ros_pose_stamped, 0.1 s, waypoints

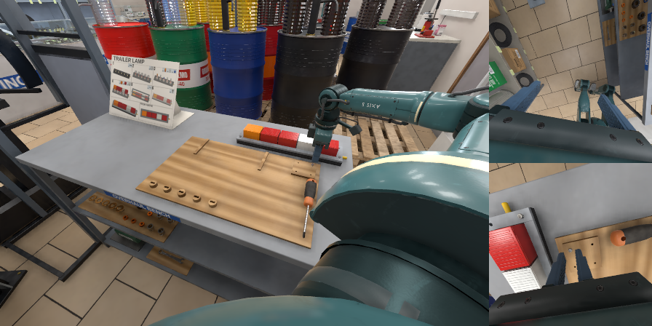R 335 -582 63, 0 -1 -100, -48 88 -1, 20. L 401 361 356, 0 -1 -100, 0 -100 1, 110. Base. Head -40 40. Camera 94 -55 476, 58 -49 -65, -64 -77 0
right_pose: {position: {x: 0.3352, y: -0.5825, z: 0.0629}, orientation: {x: 0.249, y: -0.968, z: 0.006, w: 0.003}}
right_gripper: {position: 0.0197}
left_pose: {position: {x: 0.4008, y: 0.3606, z: 0.3562}, orientation: {x: 1.000, y: -0.002, z: 0.000, w: 0.007}}
left_gripper: {position: 0.1100}
base: {forward: 0.0000, left: 0.0000, turn_left: 0.000}
head: {pan: -0.700, tilt: 0.702}

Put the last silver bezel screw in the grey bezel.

right_pose: {position: {x: 0.3354, y: -0.5825, z: 0.0439}, orientation: {x: 0.249, y: -0.969, z: 0.005, w: 0.001}}
left_pose: {position: {x: 0.4004, y: 0.3605, z: 0.3565}, orientation: {x: 1.000, y: 0.000, z: 0.000, w: 0.001}}
base: {forward: -0.0002, left: -0.0005, turn_left: 0.000}
head: {pan: -0.687, tilt: 0.699}
